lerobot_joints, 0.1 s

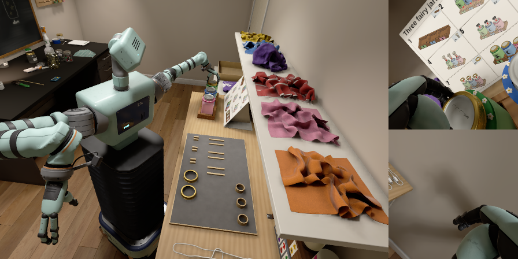R joints 113 117 -85 127 -145 125 -135, 358 -459 322, 0 0 -100, 50 -87 0, 81, tips 13 -10 103, 18 89 104, 3 90 105. L joints -42 57 78 62 104 -87 -4, 29 820 149, 0 0 -100, -75 -67 0, 65, tips 13 -1 105, 18 -79 106, 3 -79 105. Torso joints 255. Base. Camera 758 -533 852, -42 67 -61, 81 58 7
{"right_j1.pos": 112.6, "right_j2.pos": 116.6, "right_j3.pos": -84.6, "right_j4.pos": 127.3, "right_j5.pos": -145.4, "right_j6.pos": 125.0, "right_j7.pos": -135.5, "right_grip.pos": 100, "right_thumb_x.pos": 12.6, "right_thumb_y.pos": -10.3, "right_thumb_z.pos": 103.3, "right_index_x.pos": 17.8, "right_index_y.pos": 89.0, "right_index_z.pos": 104.3, "right_middle_x.pos": 3.4, "right_middle_y.pos": 89.6, "right_middle_z.pos": 105.3, "left_j1.pos": -42.1, "left_j2.pos": 57.1, "left_j3.pos": 77.9, "left_j4.pos": 62.5, "left_j5.pos": 104.0, "left_j6.pos": -87.4, "left_j7.pos": -4.3, "left_grip.pos": 81, "left_thumb_x.pos": 13.2, "left_thumb_y.pos": -1.3, "left_thumb_z.pos": 104.8, "left_index_x.pos": 17.7, "left_index_y.pos": -79.3, "left_index_z.pos": 105.7, "left_middle_x.pos": 3.3, "left_middle_y.pos": -79.4, "left_middle_z.pos": 105.2, "t1.pos": 254.6, "forward.pos": 0.0, "left.pos": 0.0, "turn_left.pos": 0.0}

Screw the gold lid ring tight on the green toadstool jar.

{"right_j1.pos": 112.5, "right_j2.pos": 116.7, "right_j3.pos": -84.6, "right_j4.pos": 127.3, "right_j5.pos": -145.4, "right_j6.pos": 125.0, "right_j7.pos": -135.4, "right_grip.pos": 100, "right_thumb_x.pos": 12.6, "right_thumb_y.pos": -10.3, "right_thumb_z.pos": 103.3, "right_index_x.pos": 17.8, "right_index_y.pos": 89.0, "right_index_z.pos": 104.3, "right_middle_x.pos": 3.4, "right_middle_y.pos": 89.6, "right_middle_z.pos": 105.3, "left_j1.pos": -42.8, "left_j2.pos": 56.7, "left_j3.pos": 77.6, "left_j4.pos": 64.2, "left_j5.pos": 102.3, "left_j6.pos": -86.2, "left_j7.pos": -0.7, "left_grip.pos": 62, "left_thumb_x.pos": 15.1, "left_thumb_y.pos": -38.4, "left_thumb_z.pos": 99.2, "left_index_x.pos": 16.8, "left_index_y.pos": -55.3, "left_index_z.pos": 104.8, "left_middle_x.pos": 4.2, "left_middle_y.pos": -68.4, "left_middle_z.pos": 104.5, "t1.pos": 254.6, "forward.pos": 0.1, "left.pos": 0.0, "turn_left.pos": 0.0}
